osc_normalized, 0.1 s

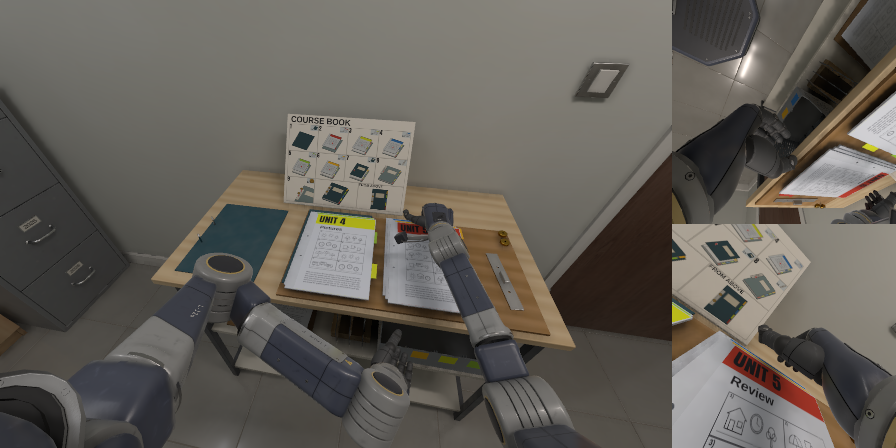R 775 -138 45, 57 -2 -82, 82 4 57, 0, tips 78 70 89, 21 67 126, 4 67 125, -13 66 122, -28 74 111. L 389 -55 35, 91 -32 -26, 24 -9 97, 29, tips 15 -24 125, 21 -68 126, 4 -68 125, -12 -68 122, -27 -70 109. Base. Camera 117 15 593, 73 14 -66, 19 -98 0

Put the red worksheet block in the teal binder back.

[0.000, 0.000, 0.000, 0.000, 0.000, 0.000, 1.00, 0.000, 0.000, 0.000, 0.000, 0.000, 0.000, 0.000, 0.000, 0.000, 0.000, 0.000, 0.000, 0.000, 0.000, 0.000, 0.000, 0.000, 0.000, 0.000, 0.000, 0.000, 0.53, 0.000, 0.041, 0.013, 0.000, -0.014, 0.006, 0.000, -0.010, 0.006, 0.000, 0.000, 0.000, 0.000, 0.000, 0.000, 0.000, 0.000, 0.000]
